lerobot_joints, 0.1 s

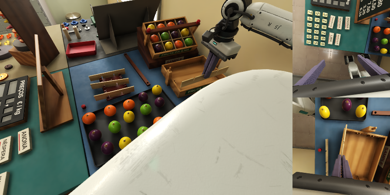R joints 115 108 -110 111 -96 97 -66, 281 -541 107, -1 -1 -100, 94 -34 -1, 3. L joints 129 57 -104 117 117 -98 59, 364 249 280, 0 0 -100, 0 -100 0, 128. Torso joints 349. Base. Head -42 52. Camera 126 -50 511, 46 -41 -79, -67 -74 0
{"right_j1.pos": 114.5, "right_j2.pos": 107.5, "right_j3.pos": -109.7, "right_j4.pos": 111.2, "right_j5.pos": -95.9, "right_j6.pos": 96.7, "right_j7.pos": -65.8, "right_grip.pos": 2, "left_j1.pos": 129.2, "left_j2.pos": 57.4, "left_j3.pos": -103.7, "left_j4.pos": 116.6, "left_j5.pos": 117.3, "left_j6.pos": -98.3, "left_j7.pos": 58.8, "left_grip.pos": 100, "t1.pos": 348.6, "forward.pos": 0.0, "left.pos": 0.0, "turn_left.pos": 0.0, "pan.pos": -42.0, "tilt.pos": 52.0}

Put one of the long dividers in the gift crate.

{"right_j1.pos": 113.3, "right_j2.pos": 100.1, "right_j3.pos": -110.3, "right_j4.pos": 102.1, "right_j5.pos": -95.0, "right_j6.pos": 94.3, "right_j7.pos": -66.1, "right_grip.pos": 0, "left_j1.pos": 129.3, "left_j2.pos": 57.4, "left_j3.pos": -103.7, "left_j4.pos": 116.6, "left_j5.pos": 117.3, "left_j6.pos": -98.4, "left_j7.pos": 58.8, "left_grip.pos": 100, "t1.pos": 348.6, "forward.pos": -0.3, "left.pos": -0.1, "turn_left.pos": 0.0, "pan.pos": -41.8, "tilt.pos": 52.0}
